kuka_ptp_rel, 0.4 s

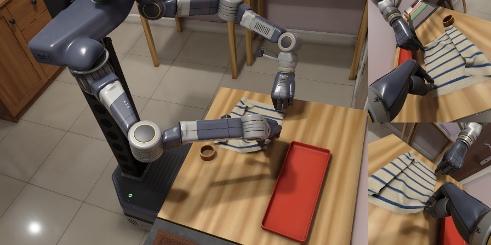R joints 29 78 -91 55 114 -63 -65, 588 -100 38, 0 0 -100, 14 99 0, 0, tips 15 37 125, 17 51 125, 6 45 63, -10 43 56, -22 42 51. L joints 21 77 -86 47 112 -69 -71, 597 73 38, 0 0 -100, -3 100 0, 0, tips 13 -39 125, 18 -49 125, 6 -43 72, -10 -41 65, -21 -40 58. Torso joints 504. Base. Camera 781 -857 1027, -37 57 -73, 91 38 -16

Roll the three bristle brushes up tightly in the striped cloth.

L: PTP_REL {A1 -0.23, A2 -0.22, A3 0.15, A4 -0.48, A5 -0.13, A6 0.33, A7 -0.57}
L: GRIP(0.2)
L: SET_thumb({thumb_x -1.2, thumb_y 7.0, thumb_z 1.0})
L: SET_index({index_x -0.8, index_y -5.7, index_z 1.9})
L: SET_little({little_x -0.1, little_y 0.4, little_z 1.1})
